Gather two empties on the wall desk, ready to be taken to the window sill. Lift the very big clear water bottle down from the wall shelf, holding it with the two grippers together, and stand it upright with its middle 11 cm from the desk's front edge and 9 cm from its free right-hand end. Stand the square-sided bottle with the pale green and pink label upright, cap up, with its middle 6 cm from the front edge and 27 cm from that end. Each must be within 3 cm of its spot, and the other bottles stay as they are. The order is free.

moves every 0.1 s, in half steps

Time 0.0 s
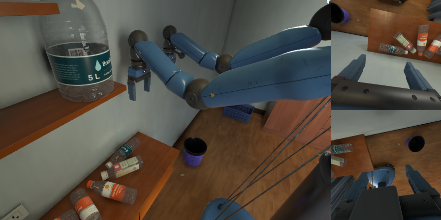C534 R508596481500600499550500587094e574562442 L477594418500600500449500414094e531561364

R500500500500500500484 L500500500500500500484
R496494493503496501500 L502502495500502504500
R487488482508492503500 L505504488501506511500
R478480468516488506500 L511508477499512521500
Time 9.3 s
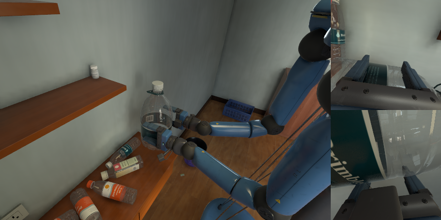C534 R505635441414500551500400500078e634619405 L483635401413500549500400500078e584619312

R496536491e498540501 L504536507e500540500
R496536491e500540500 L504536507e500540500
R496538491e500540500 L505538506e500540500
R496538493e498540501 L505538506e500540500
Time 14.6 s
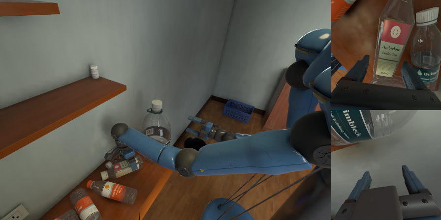C534 R541650440413500550500400500078e671640401 L467682391515599508450500586078e527618345

L506542504
L505528502
L503520501500500500496
L501510502
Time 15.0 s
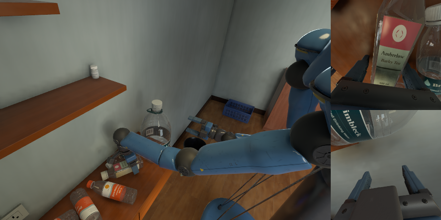C534 R541650440413500550500400500078e671640401 L468688391515599508450500586078e527618346

L500504500
hold
hold
L500498500500500500496
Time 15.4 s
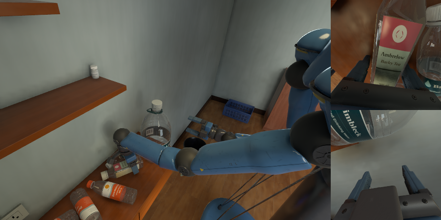C534 R541650440413500550500400500078e671640401 L468688391515599508450500586070e527618346

hold
L500500500500500500496
hold
L500498500500500500496
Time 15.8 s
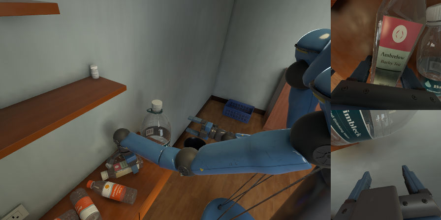C534 R541650440413500550500400500078e671640401 L468688391515599508450500586062e527618346

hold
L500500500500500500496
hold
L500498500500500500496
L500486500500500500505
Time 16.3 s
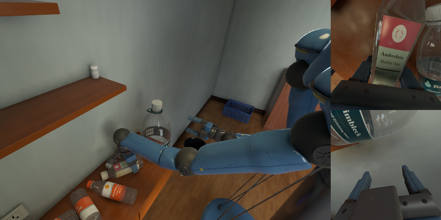C534 R541650440413500550500400500078e671640401 L468688391515599508450500586061e527618346

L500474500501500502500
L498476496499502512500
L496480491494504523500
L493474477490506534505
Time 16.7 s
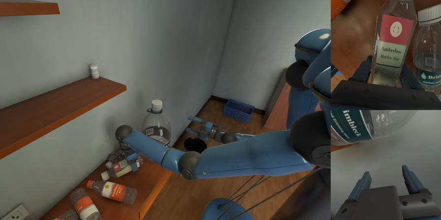C534 R541650440413500550500400500078e671640401 L468683390506600507451497587062e532622344

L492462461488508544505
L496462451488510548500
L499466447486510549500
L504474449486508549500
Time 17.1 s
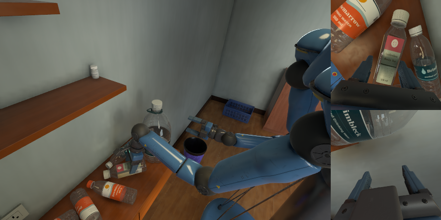C534 R541650440413500550500400500078e671640401 L467675381472596498460490591062e547635337

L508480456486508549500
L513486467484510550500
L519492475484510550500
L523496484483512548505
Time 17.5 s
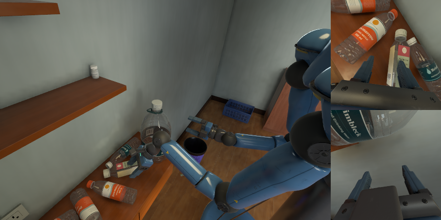C534 R541650440413500550500400500078e671640401 L469672374442581493469487594057e565643327

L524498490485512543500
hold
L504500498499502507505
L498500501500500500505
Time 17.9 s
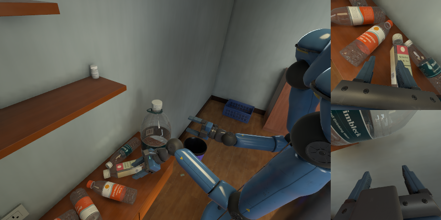C534 R541650440413500550500400500078e671640401 L473671372424564491478488597051e574645322

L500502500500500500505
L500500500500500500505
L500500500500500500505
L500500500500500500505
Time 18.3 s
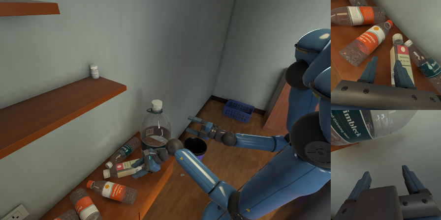C534 R541650440413500550500400500078e671640401 L472671372424564491478488597041e574645322

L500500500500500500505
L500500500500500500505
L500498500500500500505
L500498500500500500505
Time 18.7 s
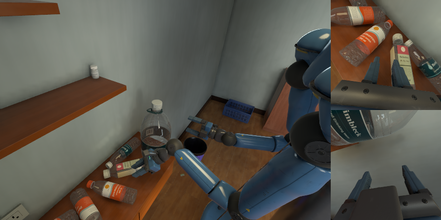C534 R541650440413500550500400500078e671640401 L472671372424564491478488597031e574645322

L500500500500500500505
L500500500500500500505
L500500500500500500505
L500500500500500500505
